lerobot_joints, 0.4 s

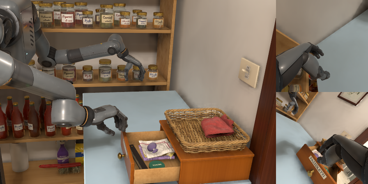R joints -16 97 -24 139 133 21 -62, 430 -242 142, 47 22 -86, 73 45 51, 14, tips 17 31 124, 25 63 125, 6 61 125, -14 61 121. L joints 8 34 -8 105 21 -72 25, 586 343 126, 0 -1 -100, -99 -12 1, 62, tips 17 -7 123, 27 -86 124, 6 -86 125, -16 -86 121. Torso joints 689. Base. Camera 341 -1144 630, 17 92 -36, 99 -16 4
{"right_j1.pos": -16.2, "right_j2.pos": 97.4, "right_j3.pos": -24.0, "right_j4.pos": 138.5, "right_j5.pos": 132.6, "right_j6.pos": 21.3, "right_j7.pos": -62.5, "right_grip.pos": 15, "right_thumb_x.pos": 16.8, "right_thumb_y.pos": 31.1, "right_thumb_z.pos": 123.8, "right_index_x.pos": 24.9, "right_index_y.pos": 62.6, "right_index_z.pos": 124.5, "right_middle_x.pos": 5.6, "right_middle_y.pos": 60.9, "right_middle_z.pos": 124.7, "right_ring_x.pos": -13.8, "right_ring_y.pos": 60.8, "right_ring_z.pos": 121.0, "left_j1.pos": 8.5, "left_j2.pos": 34.0, "left_j3.pos": -8.2, "left_j4.pos": 104.9, "left_j5.pos": 21.4, "left_j6.pos": -72.0, "left_j7.pos": 25.5, "left_grip.pos": 65, "left_thumb_x.pos": 17.1, "left_thumb_y.pos": -7.3, "left_thumb_z.pos": 123.4, "left_index_x.pos": 27.2, "left_index_y.pos": -86.1, "left_index_z.pos": 124.4, "left_middle_x.pos": 5.6, "left_middle_y.pos": -86.3, "left_middle_z.pos": 124.6, "left_ring_x.pos": -16.1, "left_ring_y.pos": -86.3, "left_ring_z.pos": 121.0, "t1.pos": 688.8, "forward.pos": 0.0, "left.pos": 0.0, "turn_left.pos": 0.0}

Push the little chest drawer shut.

{"right_j1.pos": -22.6, "right_j2.pos": 80.0, "right_j3.pos": -28.7, "right_j4.pos": 138.7, "right_j5.pos": 123.4, "right_j6.pos": 35.2, "right_j7.pos": -69.7, "right_grip.pos": 2, "right_thumb_x.pos": 16.8, "right_thumb_y.pos": 37.4, "right_thumb_z.pos": 123.3, "right_index_x.pos": 24.8, "right_index_y.pos": 57.1, "right_index_z.pos": 124.0, "right_middle_x.pos": 5.6, "right_middle_y.pos": 54.8, "right_middle_z.pos": 124.6, "right_ring_x.pos": -13.6, "right_ring_y.pos": 54.3, "right_ring_z.pos": 121.0, "left_j1.pos": 8.5, "left_j2.pos": 34.0, "left_j3.pos": -8.2, "left_j4.pos": 104.9, "left_j5.pos": 21.4, "left_j6.pos": -71.9, "left_j7.pos": 25.5, "left_grip.pos": 65, "left_thumb_x.pos": 17.3, "left_thumb_y.pos": -7.3, "left_thumb_z.pos": 123.4, "left_index_x.pos": 26.8, "left_index_y.pos": -86.4, "left_index_z.pos": 124.4, "left_middle_x.pos": 5.6, "left_middle_y.pos": -86.7, "left_middle_z.pos": 124.6, "left_ring_x.pos": -15.8, "left_ring_y.pos": -86.7, "left_ring_z.pos": 121.0, "t1.pos": 688.4, "forward.pos": 0.0, "left.pos": 0.0, "turn_left.pos": 0.0}
